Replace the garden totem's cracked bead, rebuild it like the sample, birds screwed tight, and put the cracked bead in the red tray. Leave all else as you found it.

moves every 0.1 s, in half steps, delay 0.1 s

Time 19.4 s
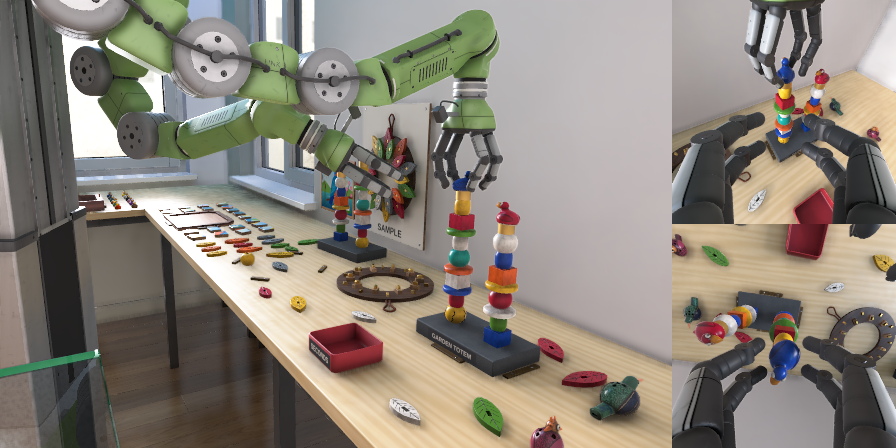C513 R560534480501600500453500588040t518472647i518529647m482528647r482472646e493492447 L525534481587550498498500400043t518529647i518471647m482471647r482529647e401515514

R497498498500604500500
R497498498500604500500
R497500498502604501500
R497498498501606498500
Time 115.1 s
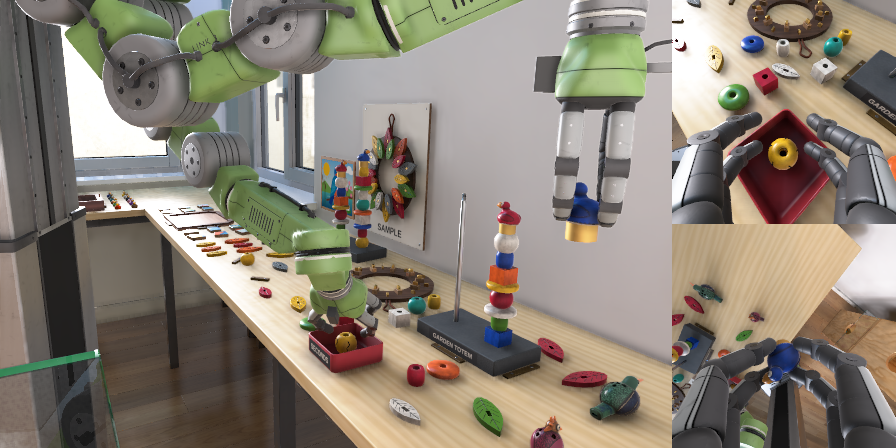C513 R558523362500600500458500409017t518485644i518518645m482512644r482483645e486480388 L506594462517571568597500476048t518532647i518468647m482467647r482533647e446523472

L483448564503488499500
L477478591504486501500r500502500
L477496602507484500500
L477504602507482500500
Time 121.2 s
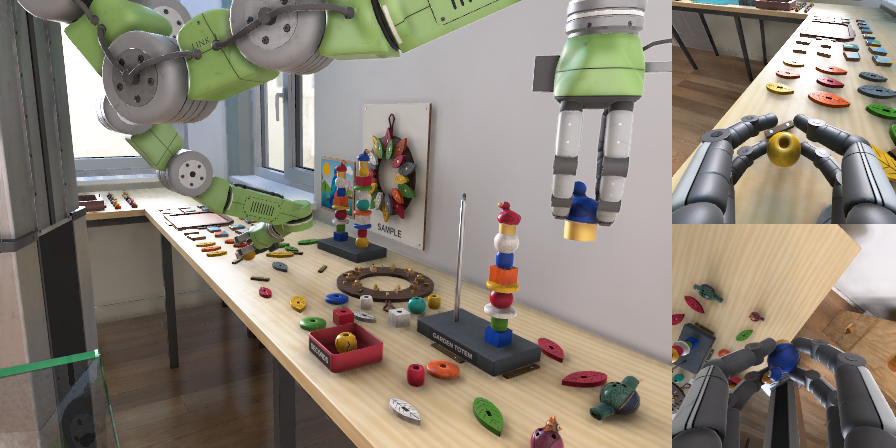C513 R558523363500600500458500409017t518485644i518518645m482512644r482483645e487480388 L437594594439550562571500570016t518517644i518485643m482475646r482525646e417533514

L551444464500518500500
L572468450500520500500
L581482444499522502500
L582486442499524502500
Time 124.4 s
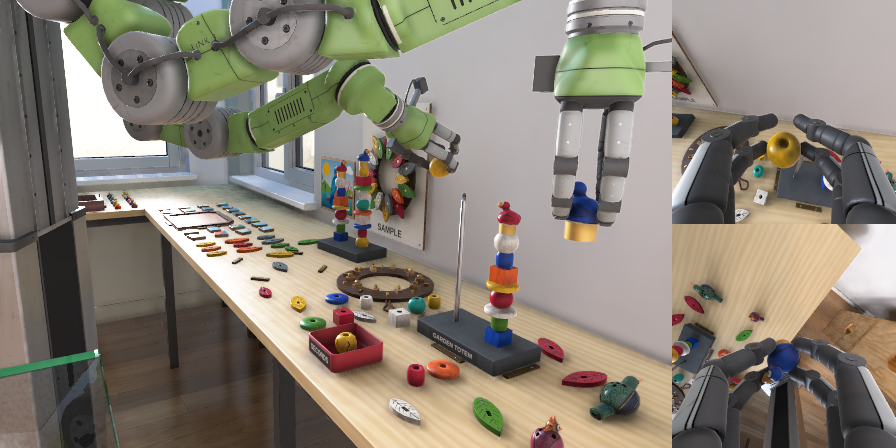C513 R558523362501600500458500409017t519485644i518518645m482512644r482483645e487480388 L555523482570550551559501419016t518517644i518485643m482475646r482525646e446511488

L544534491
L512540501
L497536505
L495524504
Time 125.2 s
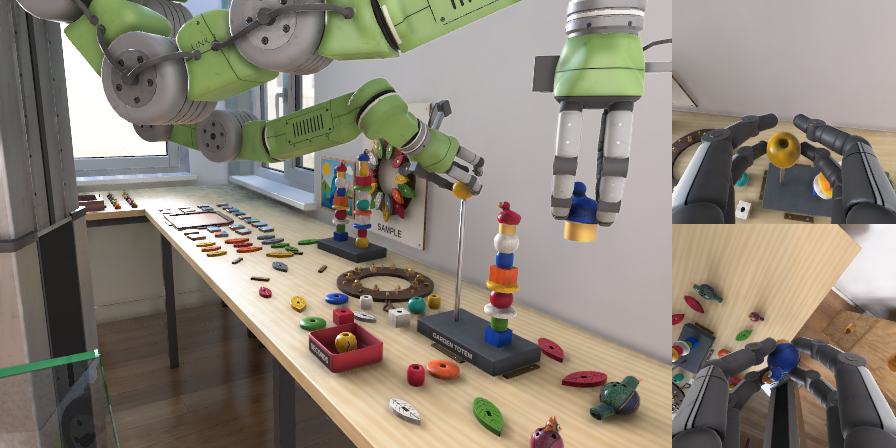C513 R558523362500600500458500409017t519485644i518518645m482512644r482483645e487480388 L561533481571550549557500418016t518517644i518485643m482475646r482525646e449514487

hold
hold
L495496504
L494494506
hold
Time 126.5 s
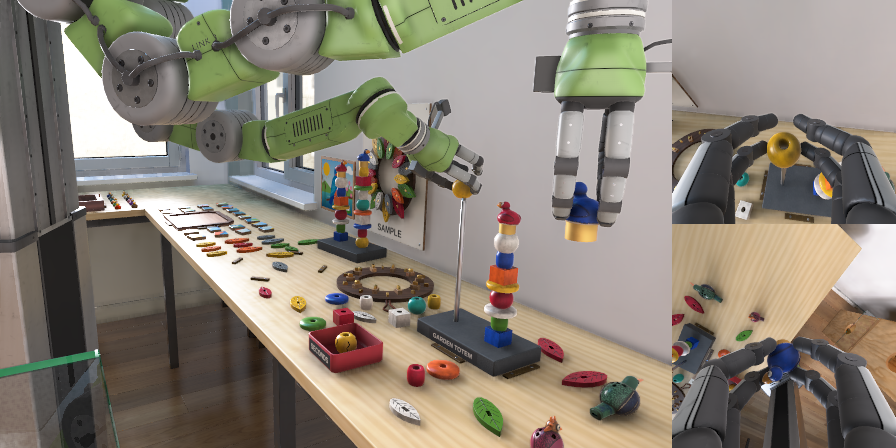C513 R558523362500600500458500409017t519485644i518518645m482512644r482483645e486480388 L561532481571550549557500418016t518517644i518485643m482475646r482526646e449514488

L496518502
L496540502
L496568502
L496590502
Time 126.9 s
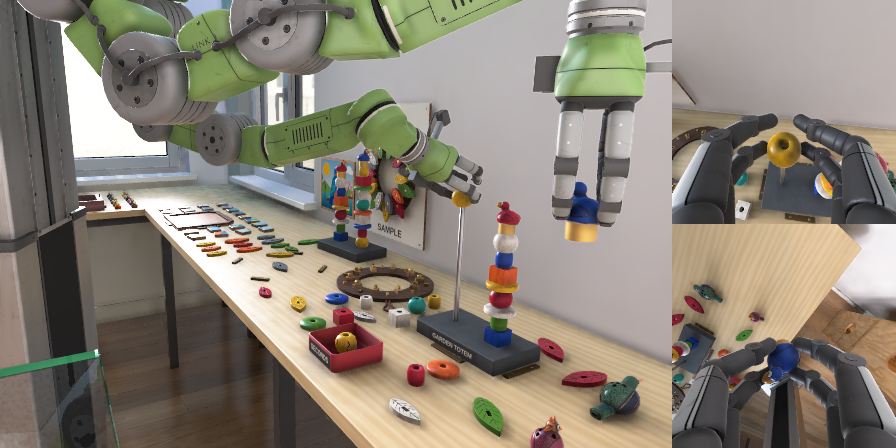C513 R558523362500600500458500409017t519485644i518518645m482512644r482483645e486480388 L561541481571550549557500418016t518517644i518485643m482475646r482526646e448517488

L496602502
L497606501
L497606501
L497606501
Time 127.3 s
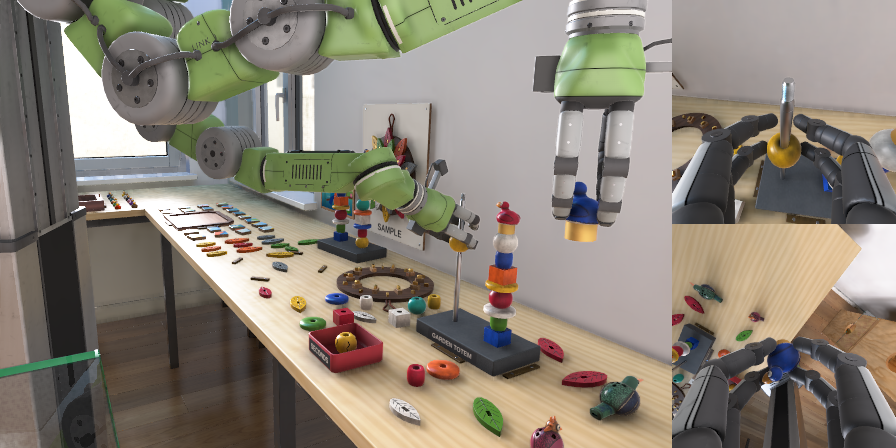C513 R558523362500600500458500409017t519485644i518518645m482512644r482483645e486480388 L561561481571550550557500418016t518517644i518485643m482475646r482526646e448521488

L497606501
L497604501e526504486
L496590502
L496570502
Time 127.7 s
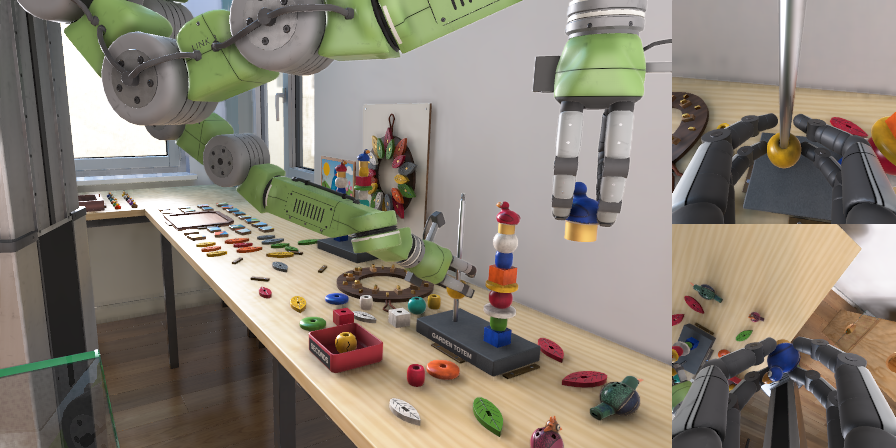C513 R558523362500600500458500409017t519485644i518518645m482512644r482483645e486480388 L561587481571549550557500418016t518517644i518485643m482475646r482526646e454525485

L497546501t500504501i500495501m500507498r500492498
L497526501t500512503i500487503m500498500r500502500
L494512501t500516502i500481503m500491500r500508500
Lt500513501i500484502m500490500r500510500
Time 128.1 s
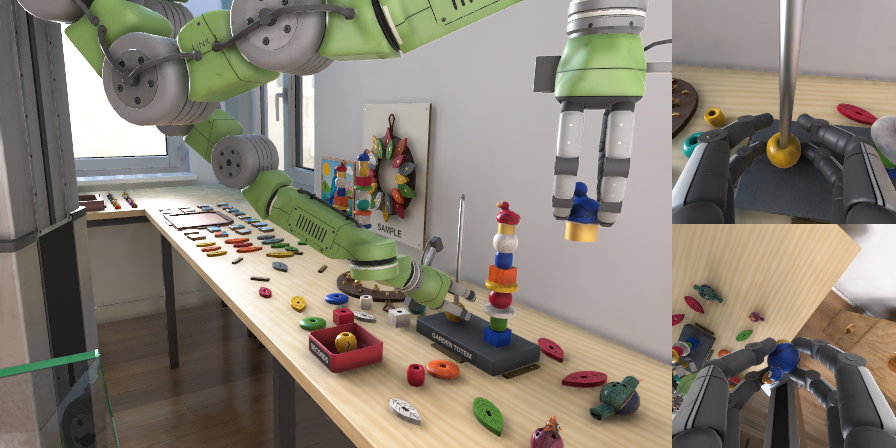C513 R558523362500600500458500409017t519485644i518518645m482512644r482483645e486480388 L561594481571550549557500418038t518528646i518474646m482472646r482528646e457525483

hold
Li500496500m500497500r500504500
Lr500501500
hold
L499498502
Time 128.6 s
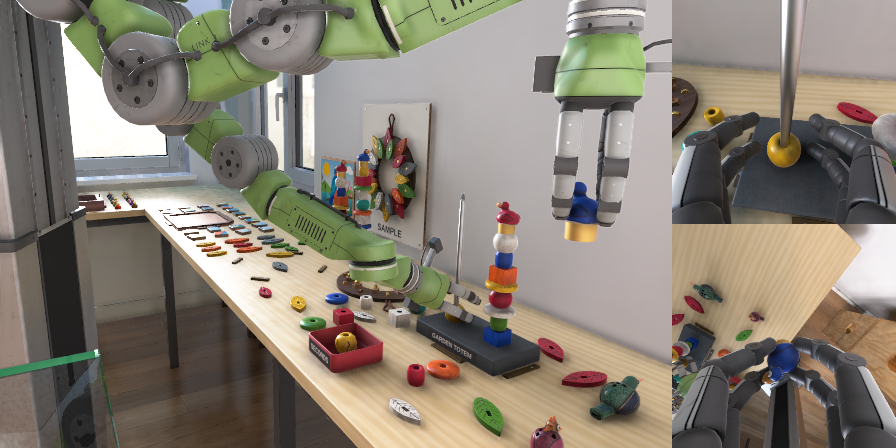C513 R558523362500600500458500409017t519485644i518518645m482512644r482483645e486480388 L560594481571550549557500418054t518535646i518465646m482465646r482535646e457525483

L502498501
L499498502
hold
hold
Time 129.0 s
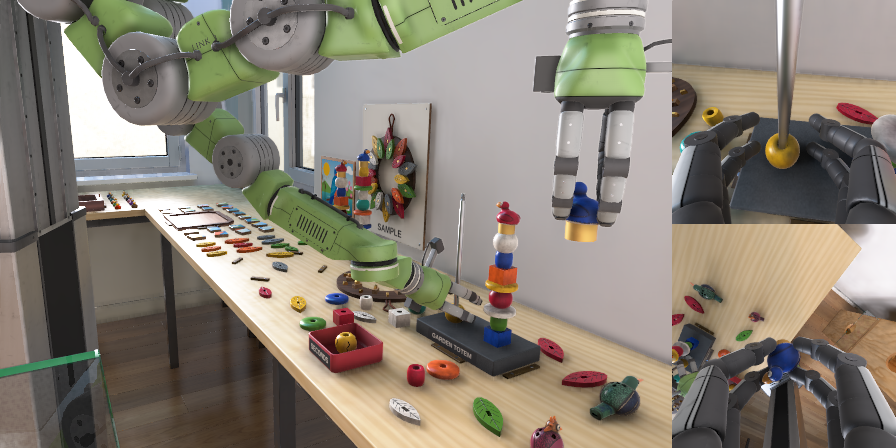C513 R558523362500600500458500409017t519485644i518518645m482512644r482483645e486480388 L561594481571550549557500418054t518535646i518465646m482465646r482535646e457525483

hold
L481494492
L462492477500502500500
L444490457500504500500
L435490439500508500500t500498500i500503500m500503500r500498500
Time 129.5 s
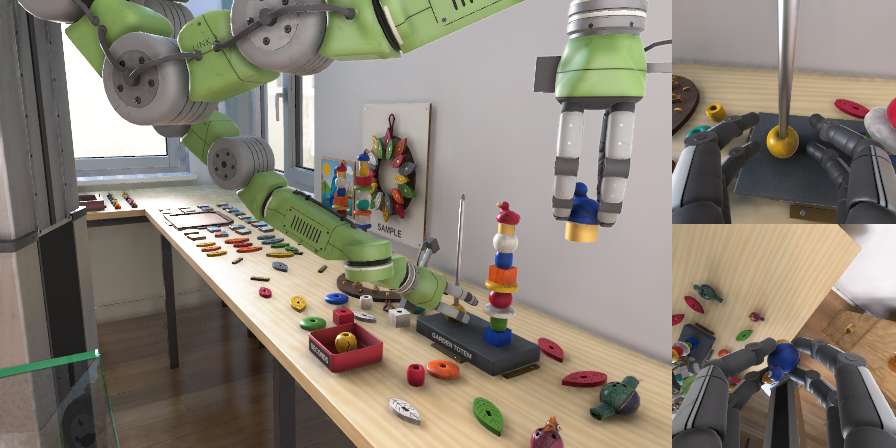C513 R558523362500600500458500409017t519485644i518518645m482512644r482483645e486480388 L557594478572550549556500417054t518535646i518465646m482465646r482535646e453526483

L441492424500516500500t500496500i500505500m500505500r500495500
L448496412500522500500
L455500409500522500500t500496500i500504500m500504500r500496500
L458502409500524500500t500497500i500505499m500505499r500495499
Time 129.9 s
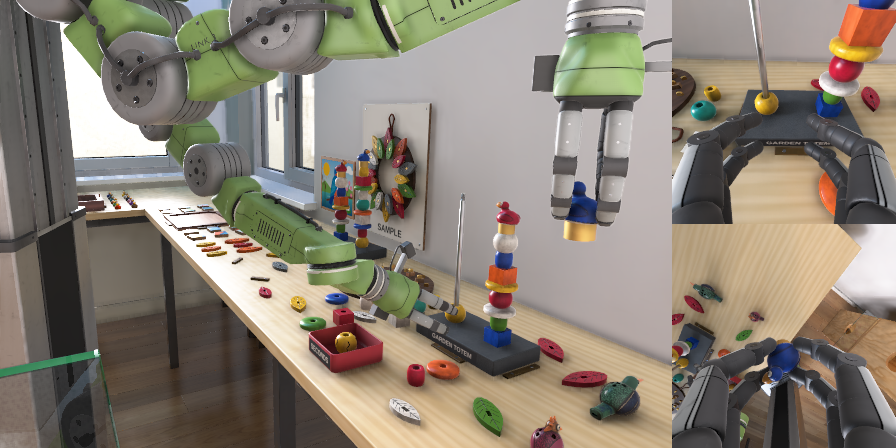C513 R557523362500600500458500409017t519485644i518518645m482512644r482483645e487480388 L543592459577550539545500411046t518531646i518469647m482469646r482531646e442529481

L460500410500524500500t500499500i500501500m500501500r500499500
L462500417498520499500t500498500i500504500m500504500r500496500
L472500435498514499500t500500501i500499501m500499501r500500501
L479498457500508500500i500499500
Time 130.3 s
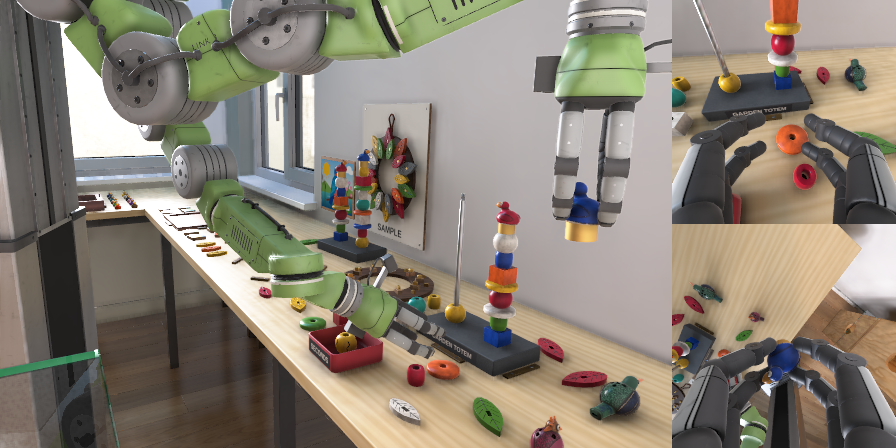C513 R558523362500600500458500409017t519485644i518518645m482512644r482483645e487480388 L535593439583550526530500405040t518529646i518473646m482473646r482528646e438529476

L489500481t500501500i500498500
L496498495499502502500m500499500r500501500
hold
hold
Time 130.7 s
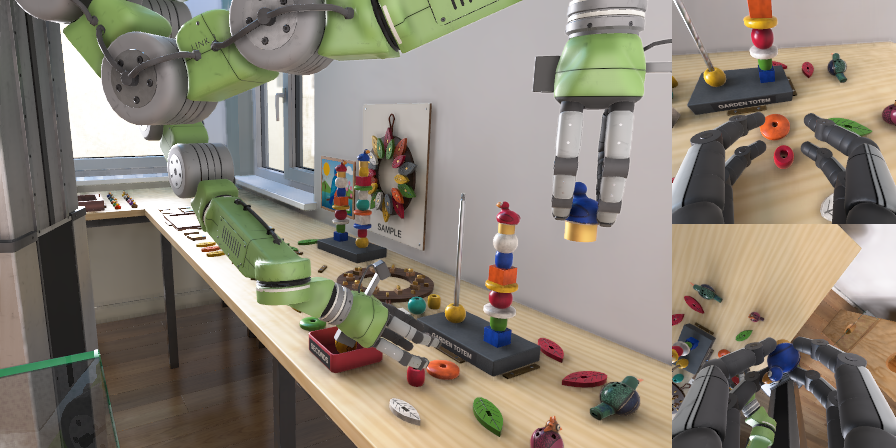C513 R558523362500600500458500409017t519485644i518518645m482512644r482483645e487480388 L534593434583550524528500404043t518529647i518471647m482471647r482529647e438529475

L501516503
L501534503
L501536503
L499530502t500498500i500503500m500503500r500497500
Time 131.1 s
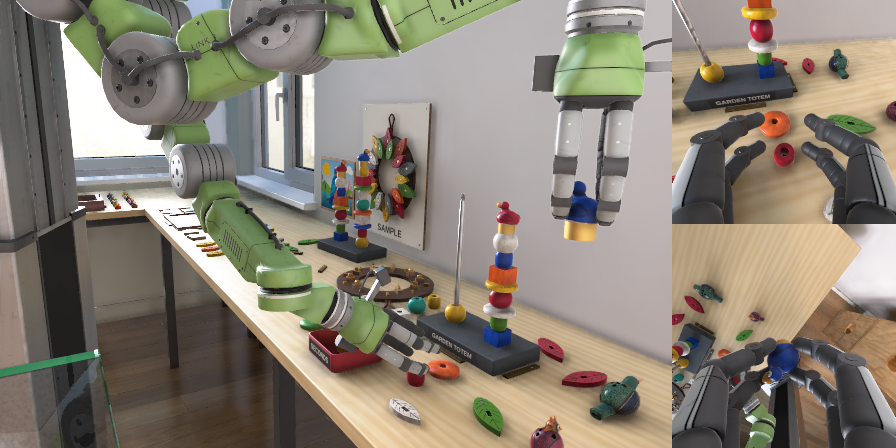C513 R557523363500600500458500409017t519485644i518518645m482512644r482483645e487480388 L534597435583550524528500404043t518529646i518471647m482471647r482529647e439529473

L497520501t500492500i500508500m500509500r500491500
L497510501t500488500i500512500m500512500r500488500
Lt500488500i500512500m500512500r500488500
Lt500497500i500505499m500505499r500495499
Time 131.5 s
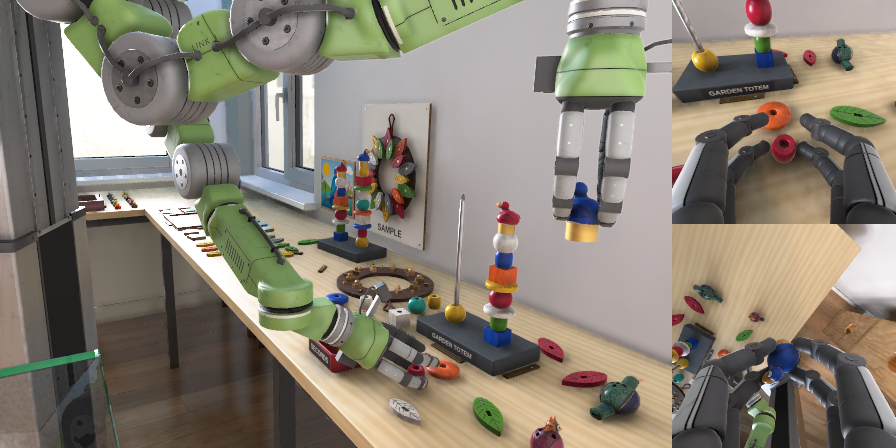C513 R558523362500600500458500409017t519485644i518518645m482512644r482483645e487480388 L534602434583550524528500404029t518522647i518477647m482478647r482522647e442528470

Lt500498498i500506497m500509496r500492496
Lt500496497i500509496m500513494r500487494
L498498503m500513495
Li500505498
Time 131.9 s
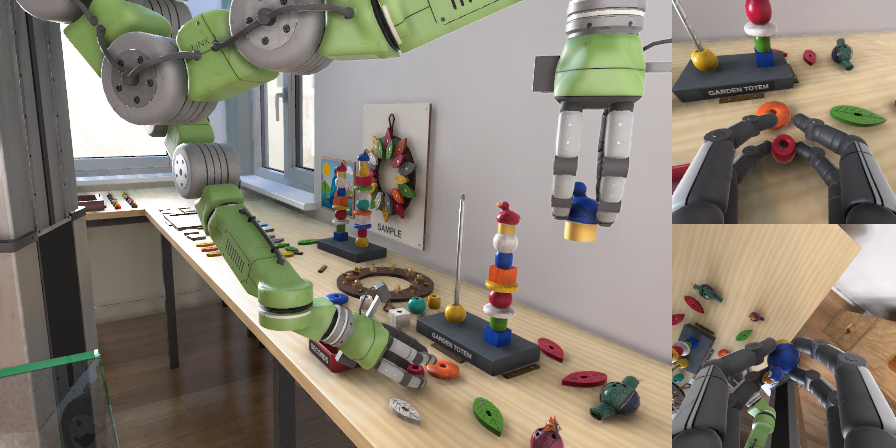C513 R558523362500600500458500409017t519485644i518518645m482512644r482483645e487480388 L534602435583550524528500404010t518515644i518489644m482481646r482520646e442528470

hold
hold
hold
Li500499500
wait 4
L496482502
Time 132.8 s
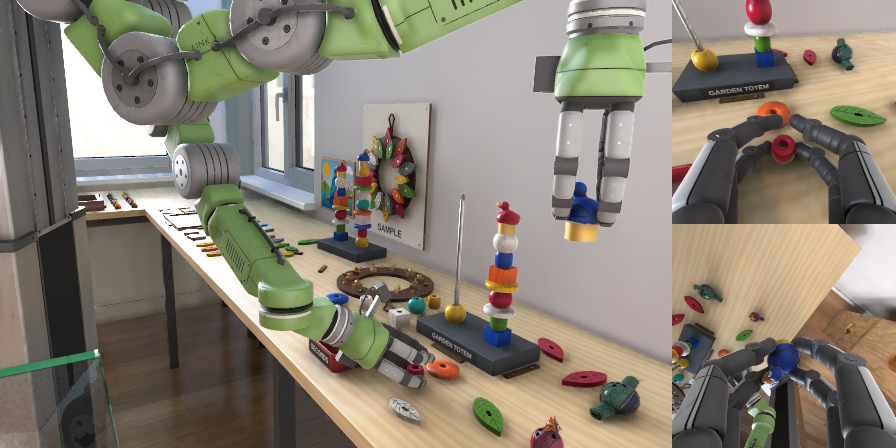C513 R558523362500600500458500409017t519485644i518518645m482512644r482483645e487480388 L534602435583550524528500404006t518513644i518491642m482481646r482520646e442528470

L498460503
L500434507498498499500
L503416514501494498500
L510406524501492498500
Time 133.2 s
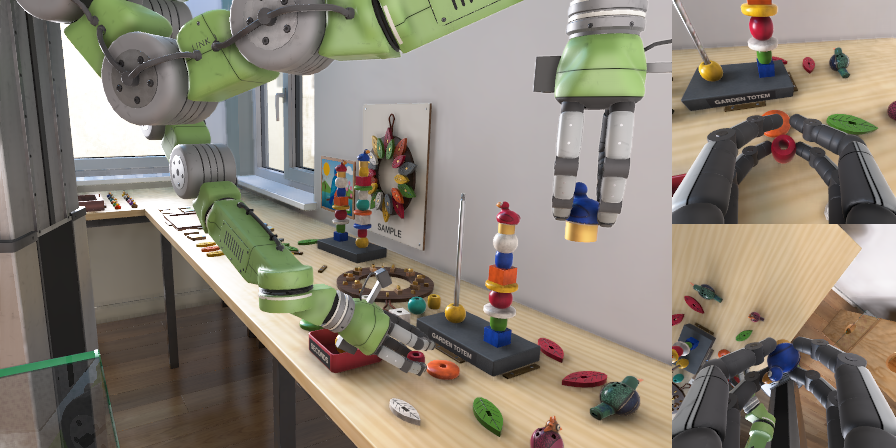C513 R558523362500600500458500409017t519485644i518518645m482512644r482483645e487480388 L534594435583550524528499404006t518513644i518491642m482481646r482520646e438529475

L516404533500490500500
L518406541500488500500
L520408545501488498500
L521410548501488498500
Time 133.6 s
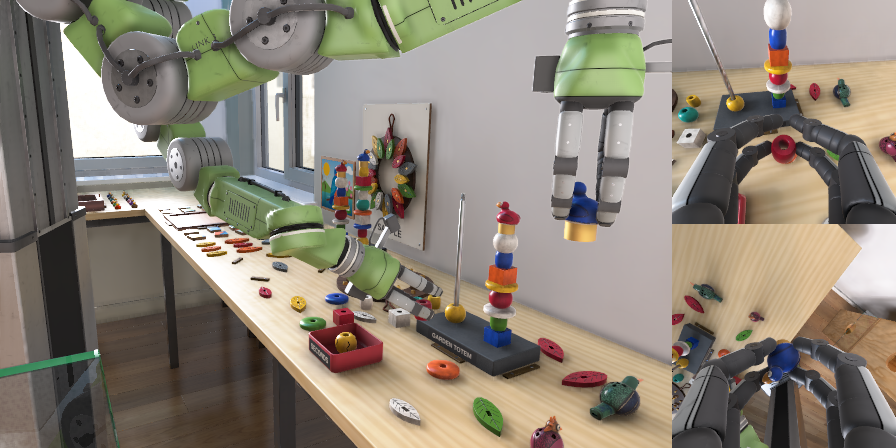C513 R558523362500600500458500409017t519485644i518518645m482512644r482483645e487480388 L538571443581551530535500406006t518513644i518491642m482481646r482520646e436525481

L522410549501488498500
L522410549501486498500
L521410548500486500500
L521408548500488500500
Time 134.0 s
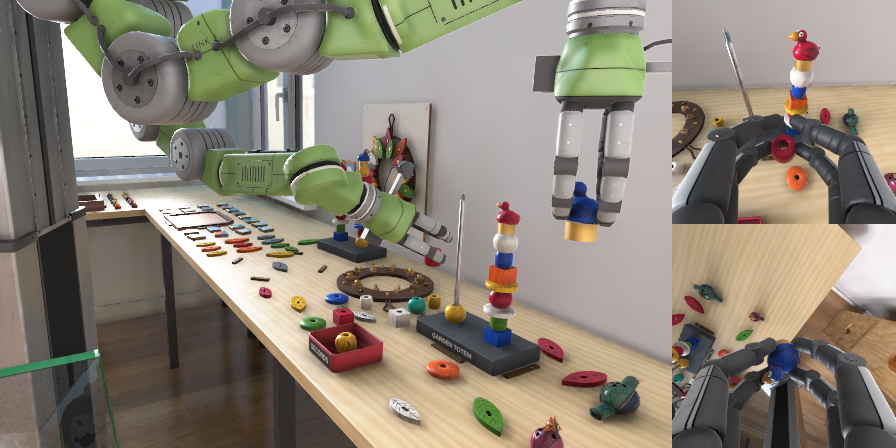C513 R558523362500600500458500409017t519485644i518518645m482512644r482483645e487480388 L544552454578550538544500410006t518513644i518491642m482481646r482520646e439520483

L521410548501488498500
L522412549501488498500
L525414553500488500500
L535426560500490500500
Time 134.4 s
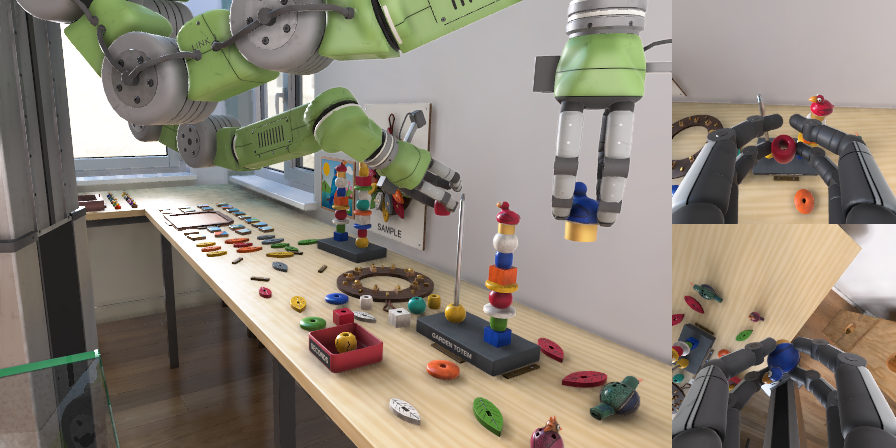C513 R558523362500600500458500409017t519485644i518518645m482512644r482483645e487480388 L548535463575550543550500414006t518513644i518491642m482481646r482520646e442515484

L542446567500490500500
L546480567
L545514559501496498500
L526532537
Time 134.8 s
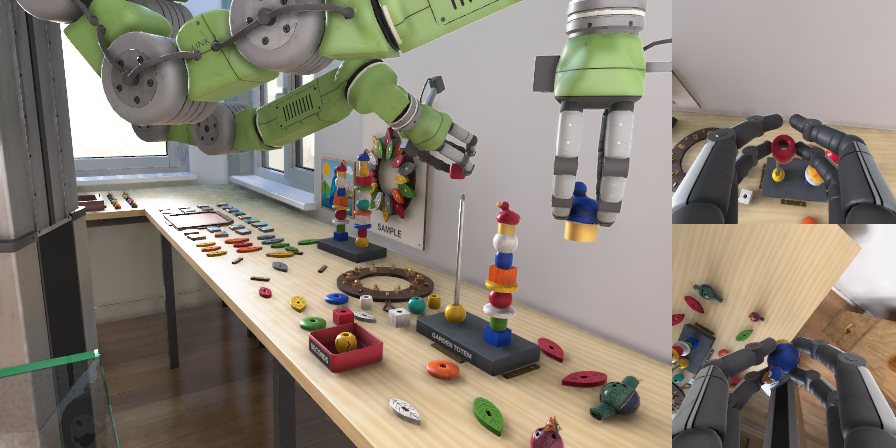C513 R558523362500600500458500409017t519485644i518518645m482512644r482483645e487480388 L557524476572551548556500417006t518513644i518491642m482481646r482520646e448510486

L505536513
L494534501
L494524498
L497512501
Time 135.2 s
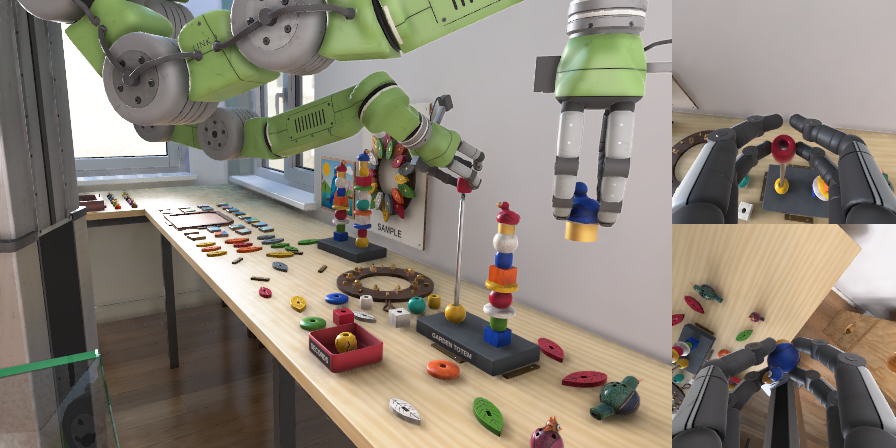C513 R558523362500600500458500409017t519485644i518518645m482512644r482483645e486480388 L561531481571550549557500418006t518513644i518491642m482481646r482520646e449513488

hold
hold
hold
hold
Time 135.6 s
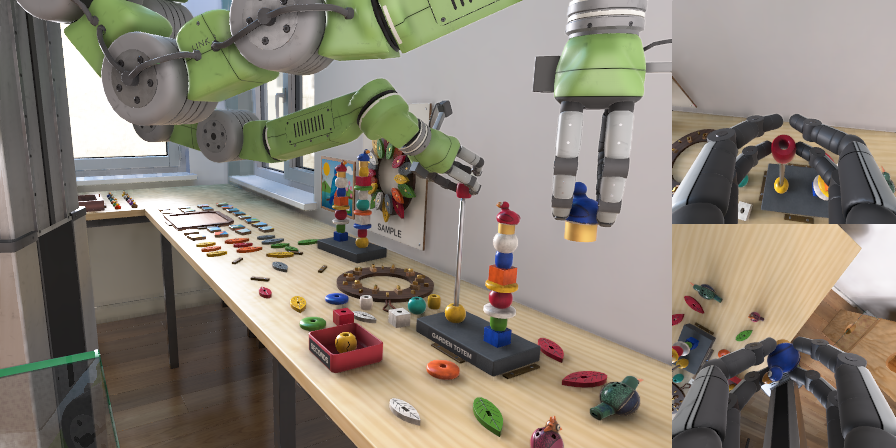C513 R558523362500600500458500409017t519485644i518518645m482512644r482483645e487480388 L561533481572550549557500418006t518513644i518491642m482481646r482520646e449514488

hold
hold
hold
hold
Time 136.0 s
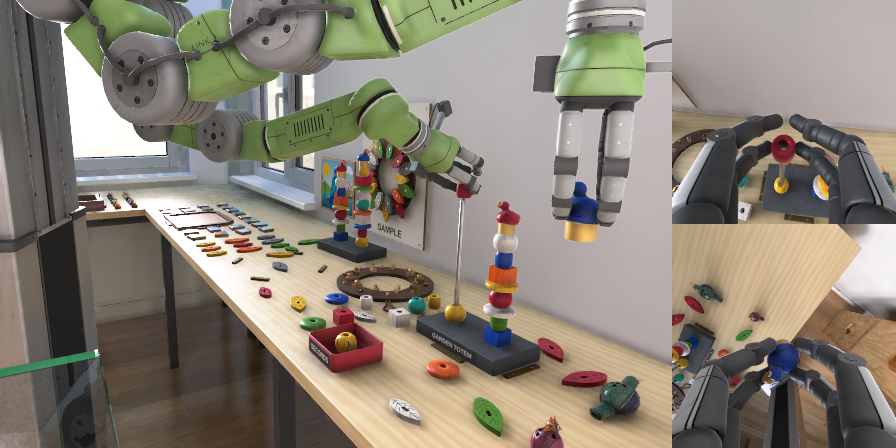C513 R558523362500600500458500409017t519485644i518518645m482512644r482483645e486480388 L561533481572550549557500418006t518513644i518491642m482481646r482520646e449514488

hold
L496498502
L496504502
L496520502
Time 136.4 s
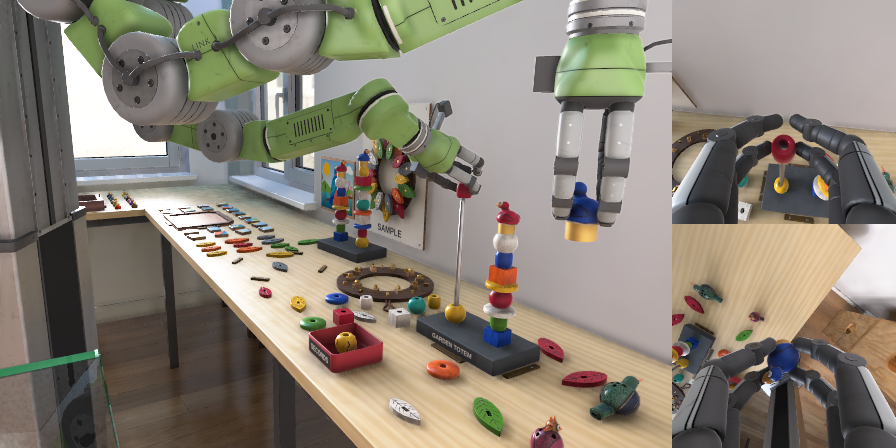C513 R558523362500600500458500409017t519485644i518518645m482512644r482483645e486480388 L561533481572550549557500418006t518513644i518491642m482481646r482520646e449514488

Rt500506498i500483493m500493497 L497540501
L499562502
L499580502r500488496
L498590503
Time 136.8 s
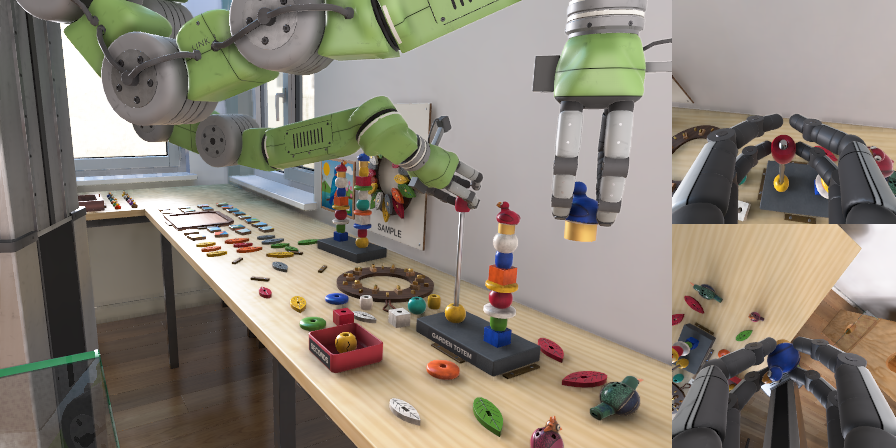C513 R557523362500600500458500409017t519485644i518518645m482512644r482483645e487480388 L561542481571550549557500418006t518513644i518491642m482480646r482519646e449516488

L499594502
Rm500494498 L499596502
L499594502
L496594502
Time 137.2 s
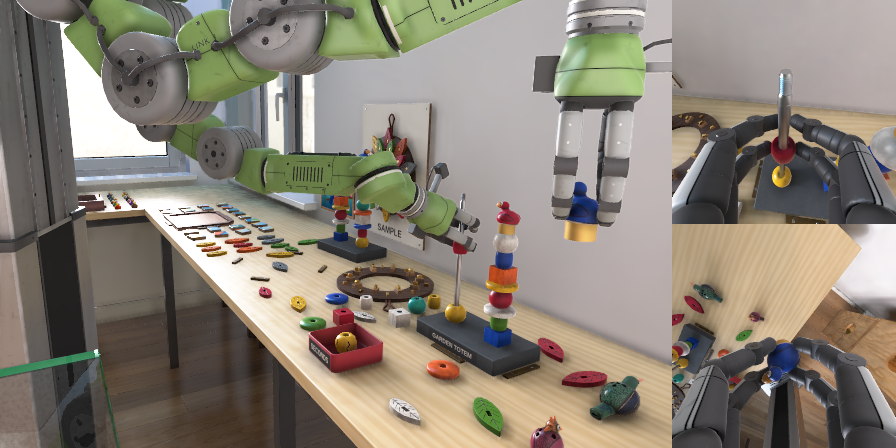C513 R558523362500600500458500409017t519485644i518518645m482512644r482483645e487480388 L561565481571550549557500418006t518513644i518491642m482480646r482519646e450523487

L496584502
L497568501
L497548501t500501501m500512496r500489497
L497532501t500506501i500493502m500505498r500496498
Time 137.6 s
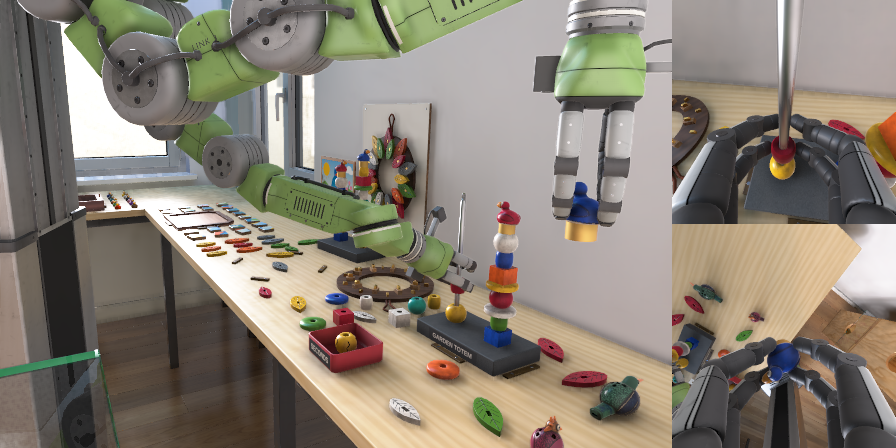C513 R558523362500600500458500409017t519485644i518518645m482512644r482483645e486480388 L561583481571550549557500418006t518513644i518491642m482480646r482519646e453526486

L498518503t500513503i500484504m500495500r500505501
Lt500514502i500481504m500491500r500509501
Rt499506498 Lm500491500r500510500
Lr500506500
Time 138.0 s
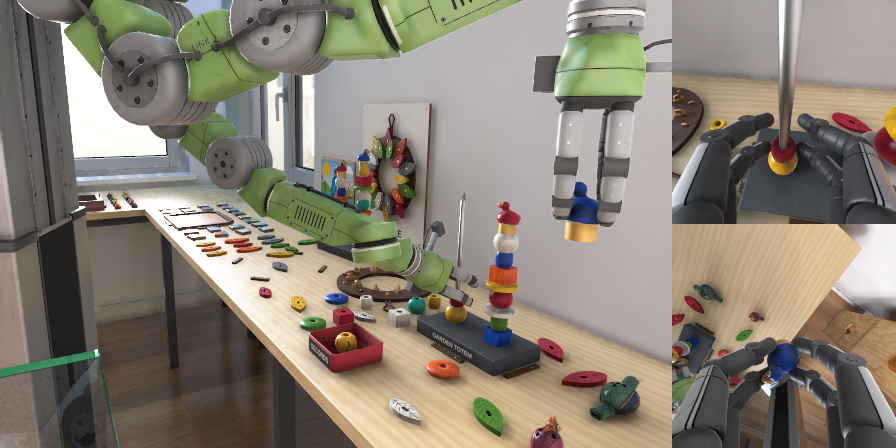C513 R558523362500600500458500409017t519485644i518518645m482512644r482483645e486480388 L561586481572550549557500418031t518524646i518478646m482476646r482523646e454526485

Lt500502500m500498500
L492496497
L479494488
L461492483
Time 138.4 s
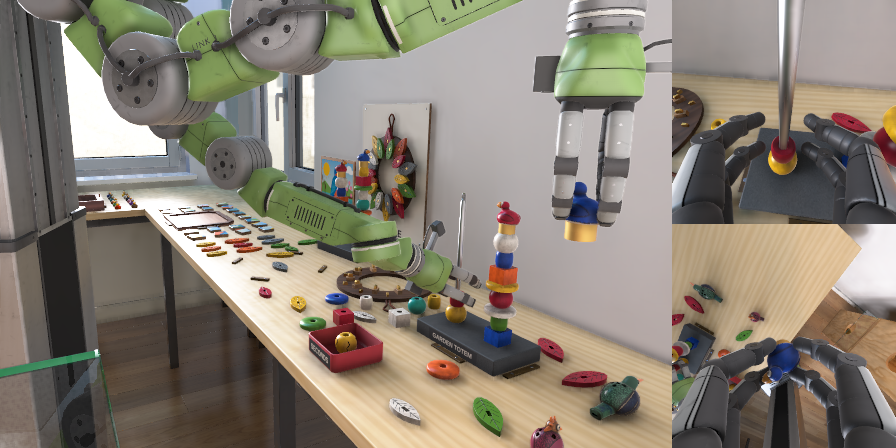C513 R558523362500600500458500409017t519485645i518518645m482512644r482483645e486480388 L560586480572550549557500418042t518529646i518471647m482471646r482529646e452526485

L436494483500498500500
L423496496500496500500t500505500i500495500m500495500r500505500
L420502528500494500500t500510500i500489500m500489500r500511500
L424510555500492500500t500511500i500488500m500489500r500511500
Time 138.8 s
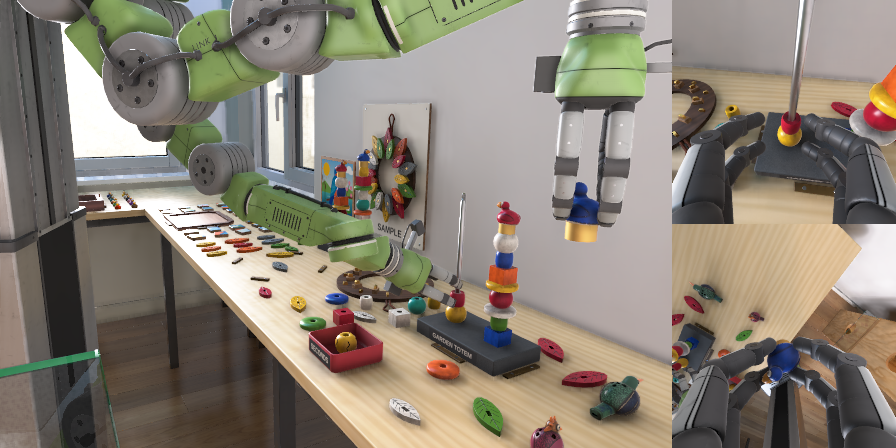C513 R558523362500600500458500409017t519485645i518518645m482512644r482483645e486480388 L549585477571550550557500418044t518530646i518470647m482470646r482530646e443529488

L429514570500492500500i500492500m500492500r500508500
L432514575500490500500
L433514573500490500500
L432514572503490499500
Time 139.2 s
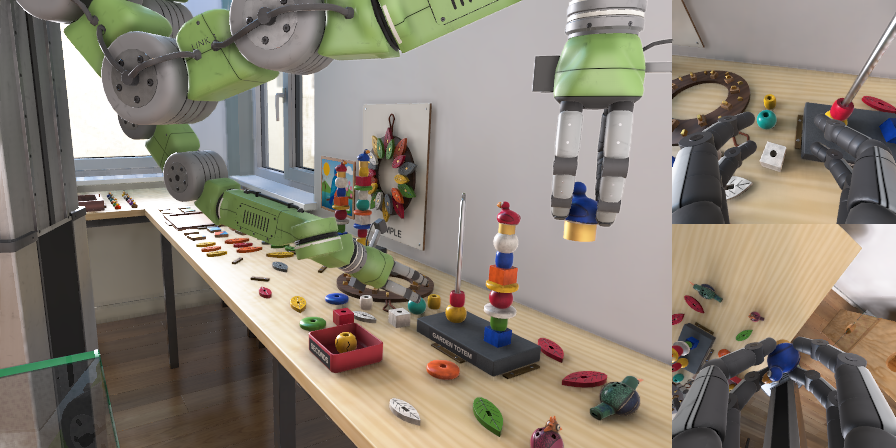C513 R558523363500600500458500409017t519485645i518518645m482512644r482483645e487480388 L531588493567551554563499422066t518541646i518459647m482459646r482541646e424535501

L432514572503490499500
L433514571501490498500
L432514572500490500500
L435512572500490500500
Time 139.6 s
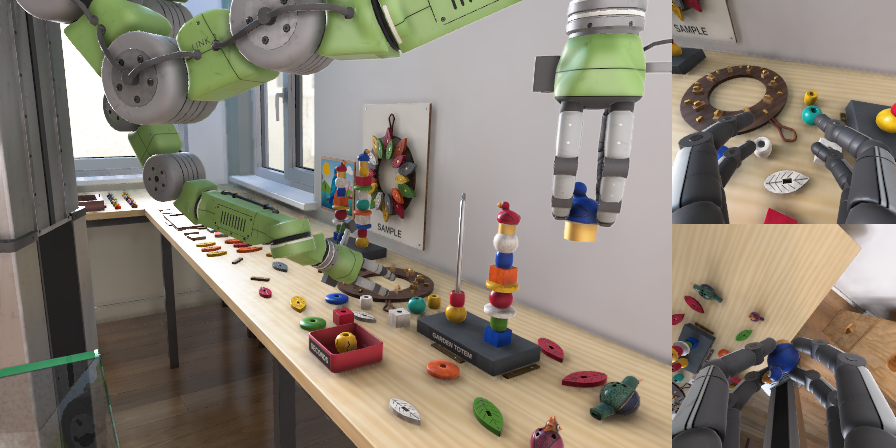C513 R557523362500600500458500409017t519485645i518518645m482512644r482483645e487480388 L516591509564550558568500426066t518541646i518459647m482459646r482541646e411536509

L438512567501492498500
L444512558503494499500
L459508542502496501500
L475506526
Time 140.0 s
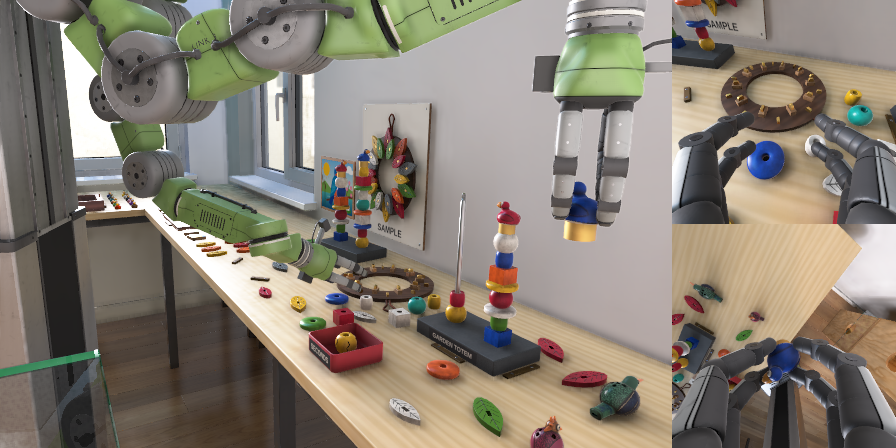C513 R557523363500600500458500409017t519485645i518518645m482512644r482483645e487480388 L505594521561550561571500430066t518541646i518459647m482459646r482541646e401535514

L487502513
hold
hold
hold
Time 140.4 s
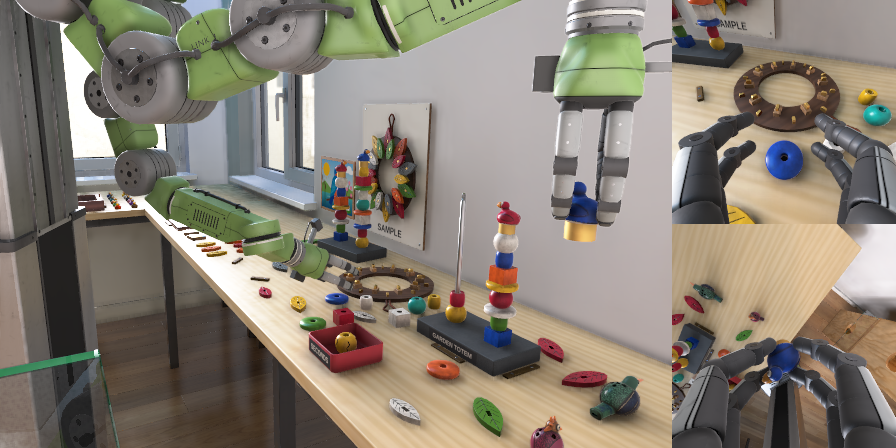C513 R558523362500600500458500409017t519485645i518518645m482512644r482483645e487480388 L501594525560550562572500430066t518541646i518459647m482459646r482541646e398534515

hold
L499518502
L501536503
L502538501
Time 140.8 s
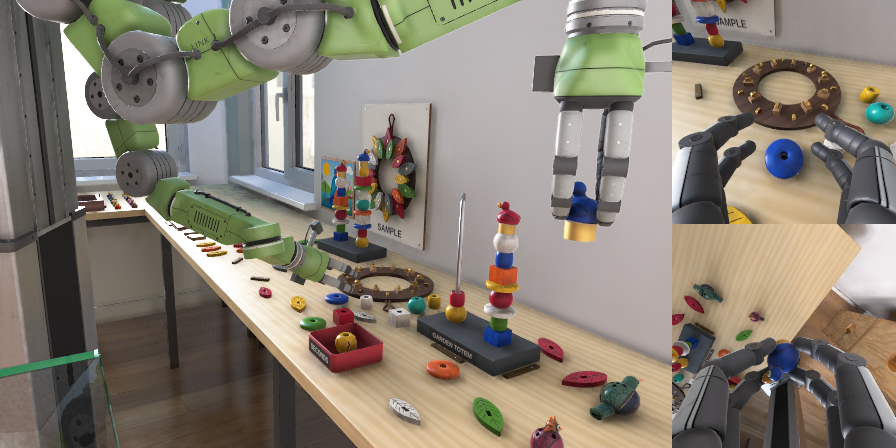C513 R557523362500600500458500409017t519485645i518518645m482512644r482483645e487480388 L502598525560550562572500430066t518541646i518459647m482459646r482541646e399536514

L500530500t500497500i500503500m500503500r500497500
L497520501t500491500i500508500m500508500r500492500
L497510501t500488500i500512500m500512500r500488500
L497504501t500488500i500512500m500512500r500488500
